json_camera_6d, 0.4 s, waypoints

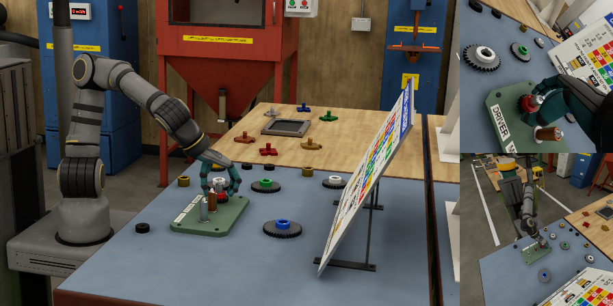R -26 89 1497, -1 96 29, 99 -4 17, 41, tips 13 13 104, 20 66 105, 6 66 105. Base. Camera 558, 1 -96 -29
{"arm": {"position": [-0.026, 0.089, 1.497], "rotation": [-0.171, -0.285, 0.943, 0.985, -0.038, 0.167], "gripper": 0.041, "thumb": [0.013, 0.013, 0.104], "index": [0.020, 0.066, 0.105], "middle": [0.006, 0.066, 0.105]}, "base": [0.000, 0.000, 0.000]}

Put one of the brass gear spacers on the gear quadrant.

{"arm": {"position": [-0.026, 0.069, 1.491], "rotation": [-0.191, -0.288, 0.938, 0.982, -0.044, 0.186], "gripper": 0.041, "thumb": [0.013, 0.013, 0.104], "index": [0.020, 0.067, 0.105], "middle": [0.006, 0.066, 0.105]}, "base": [0.000, 0.000, 0.000]}
